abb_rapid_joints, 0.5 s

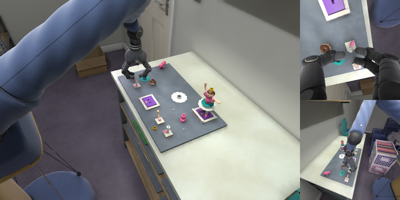R joints 123 8 -129 106 -50 23 34, 713 48 78, 0 0 -100, -86 51 0, 22, tips 0 -23 159, 15 22 160, -15 22 160. Torso joints 600. Camera 252 -729 764, 42 59 -69, 82 -57 1
MoveAbsJ [122.8,8.4,-129.0,105.6,-49.7,22.9,34.5], vmax, fine, tool0;
g_MoveTo 22.0;
Set_thumb [0.0,-22.8,158.6];
Set_index [15.2,21.6,159.7];
Set_middle [-15.2,21.6,159.7];
Set_torso [600.3];

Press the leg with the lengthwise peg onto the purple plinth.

MoveAbsJ [119.2,8.5,-128.6,105.0,-50.5,19.8,33.9], vmax, fine, tool0;
g_MoveTo 17.4;
Set_thumb [0.0,-20.3,158.1];
Set_index [15.2,19.1,159.7];
Set_middle [-15.2,19.1,159.6];
